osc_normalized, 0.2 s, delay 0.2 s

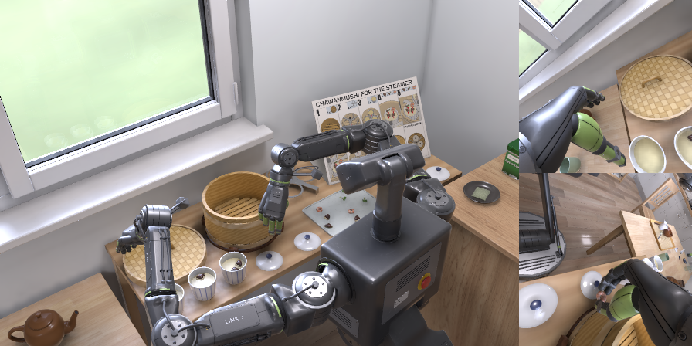R 404 13 110, 20 -6 -98, -56 81 -16, 17, tips 15 30 125, 23 62 126, 6 62 126, -10 40 65, -22 39 58. L 488 401 191, 0 0 -100, -99 -16 0, 96, tips 15 12 123, 21 -106 124, 4 -106 125, -13 -107 122, -28 -104 102. Base. Camera -579 819 1263, 64 -49 -60, -64 -77 -5

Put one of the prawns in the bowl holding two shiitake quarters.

[0.045, 0.334, 0.030, -0.025, -0.044, -0.157, 0.96, 0.000, 0.000, 0.000, 0.000, 0.000, 0.000, 0.000, 0.000, 0.000, 0.000, 0.000, 0.000, 0.000, 0.000, 0.000, 0.000, 0.000, 0.000, 0.000, 0.000, 0.000, -1.00, 0.000, 0.000, 0.000, 0.000, 0.000, 0.000, 0.000, 0.000, 0.000, 0.000, 0.000, 0.000, 0.000, 0.000, 0.000, 0.000, 0.000, 0.000]
